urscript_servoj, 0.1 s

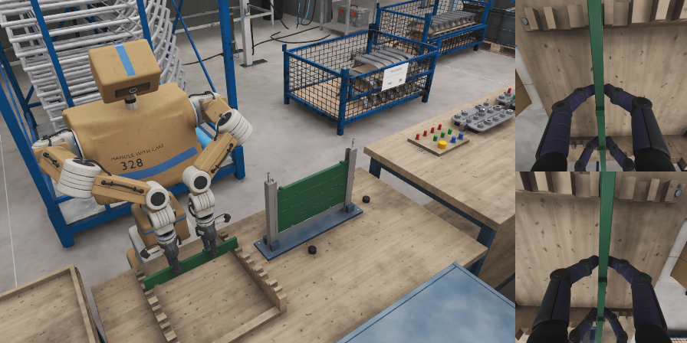R joints 105 -4 -124 87 -56 15 2, 385 -68 811, 0 0 -100, -100 0 0, 6, tips 0 -10 145, 0 13 146. L joints 105 -5 -123 87 -56 15 2, 385 64 811, 0 0 -100, 100 0 0, 6, tips 0 10 146, 0 -12 146. Torso joints 453. Base. Camera 1268 -239 1779, -71 41 -57, 53 85 -5
servoj([1.8371, -0.0767, -2.1587, 1.5203, -0.9749, 0.2536, 0.0376]) # right
rq_move(242) # right
set_thumb([0.000, -0.010, 0.145]) # right
set_index([0.000, 0.013, 0.146]) # right
servoj([1.8319, -0.0857, -2.1521, 1.5113, -0.9817, 0.2535, 0.0416]) # left
rq_move(243) # left
set_thumb([0.000, 0.010, 0.146]) # left
set_index([0.000, -0.012, 0.146]) # left
set_torso([0.453])
set_base([0.000, 0.000, 0.0000])

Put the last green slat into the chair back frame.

servoj([1.9406, -0.0471, -2.0925, 1.5700, -1.0317, 0.3306, 0.0505]) # right
rq_move(255) # right
set_thumb([0.000, 0.005, 0.138]) # right
set_index([0.000, -0.010, 0.134]) # right
servoj([1.9369, -0.0576, -2.0850, 1.5564, -1.0411, 0.3338, 0.0521]) # left
rq_move(255) # left
set_thumb([0.000, -0.007, 0.137]) # left
set_index([0.000, 0.013, 0.134]) # left
